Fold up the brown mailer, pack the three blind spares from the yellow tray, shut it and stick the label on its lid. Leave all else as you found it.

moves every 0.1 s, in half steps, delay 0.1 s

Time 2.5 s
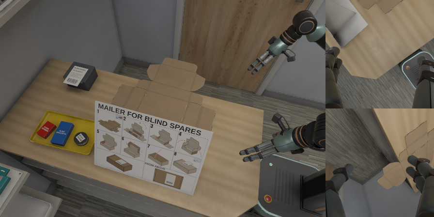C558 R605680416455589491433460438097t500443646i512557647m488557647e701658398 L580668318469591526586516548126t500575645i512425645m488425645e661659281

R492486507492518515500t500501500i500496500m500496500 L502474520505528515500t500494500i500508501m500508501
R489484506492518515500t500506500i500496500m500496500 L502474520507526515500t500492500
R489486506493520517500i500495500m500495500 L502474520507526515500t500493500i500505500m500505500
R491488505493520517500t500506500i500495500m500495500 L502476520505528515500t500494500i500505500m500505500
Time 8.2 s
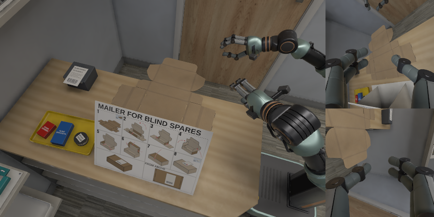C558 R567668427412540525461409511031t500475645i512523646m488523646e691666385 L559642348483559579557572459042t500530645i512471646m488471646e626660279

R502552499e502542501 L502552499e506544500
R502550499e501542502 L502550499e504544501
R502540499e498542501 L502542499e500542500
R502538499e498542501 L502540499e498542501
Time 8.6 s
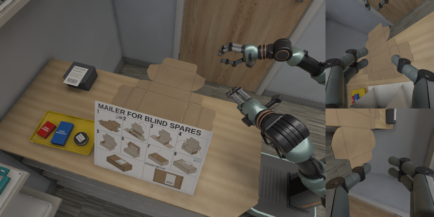C558 R567679427412540525461408511031t500475645i512523646m488523646e691674385 L559652348483559579557572459042t500530645i512471646m488471646e627669279

R502538499e496542501 L502538499e497540503
R502538499e499542502 L502538499e499540502
R502540501e499542502 L504540499e501542502
R502538501e499542502 L504540499e498542501
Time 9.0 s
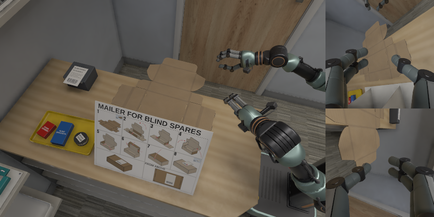C558 R567687427412540525461408511031t500475645i512523646m488523646e691683386 L559661348483559579557572459042t500530645i512471646m488471646e627678279

R502540499e498542501 L502538499e498542501
R502540499e498542501 L502540499e499542502
R502540499e498542501 L502540499e499542502
R502540499e498542501 L502540499e499542502
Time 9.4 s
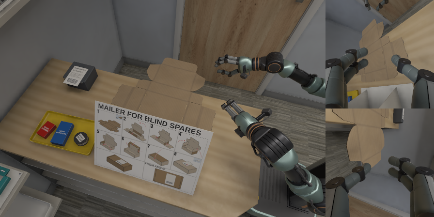C558 R567695427412540525461408511031t500475645i512523646m488523646e691690386 L560669348483559579557572459042t500530645i512471646m488471646e627685279

R502540499e498542501 L502538499e498542501
R502538499e498542501 L502538499e498540501
R502540499e498542501 L502540499e501542502
R502538499e498542501 L502540499e499542502
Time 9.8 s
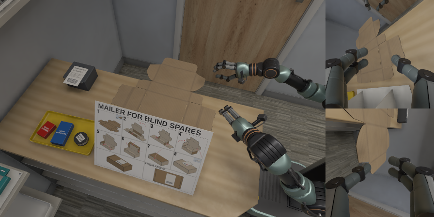C558 R567704427412540525461408511031t500475645i512523646m488523646e691699386 L560678348483559579557572459042t500530645i512471646m488471646e626694279

R502538499e498542501 L502538499e499542502
R502532499e496542501 L502534499e494540502
R502524499e494538502 L502524499e492534502
R502512499e496524501 L502512499e494522502
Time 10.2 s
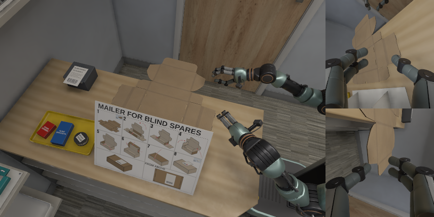C558 R567713427412540525461408511031t500475645i512523646m488523646e691710386 L560687348483559579557572459042t500530645i512471646m488471646e626705279

hold
hold
R502500499
hold
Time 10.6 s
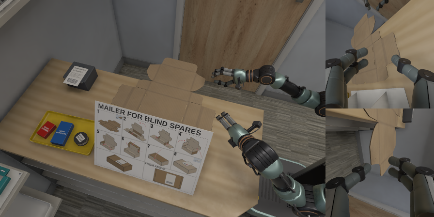C558 R567714427412540525461408511031t500475645i512523646m488523646e691711386 L560688348483559579557572459042t500530645i512471646m488471646e625705279

hold
R480530504499496496500t500502500i500499500m500499500
R459554508498492494500t500506498i500496499m500496499
R451546510t500503500i500498500m500498500 L502500501
